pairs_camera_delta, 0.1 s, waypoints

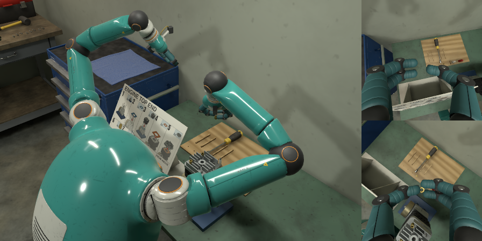R 130 -20 1214, 11 40 91, 99 6 -14, 2, tips 0 -11 130, 12 6 130, -12 10 131. L -29 -234 1333, 51 50 70, 45 53 -71, 15, tips 0 17 129, 12 -16 131, -12 -16 130. Base. Camera 1017, 0 -80 -60

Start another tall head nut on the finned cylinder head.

R: position x=-19 y=-20 z=-30 rotation rx=-0.5 ry=+7.6 rz=+6.4 grip=-2 thumb thumb_x=+0 thumb_y=+1 thumb_z=-1 index index_x=+0 index_y=+0 index_z=+0 middle middle_x=+0 middle_y=-5 middle_z=-3 | L: position x=+0 y=+1 z=+0 thumb thumb_x=+0 thumb_y=+0 thumb_z=+0 index index_x=+0 index_y=+0 index_z=+0 middle middle_x=+0 middle_y=-1 middle_z=+1
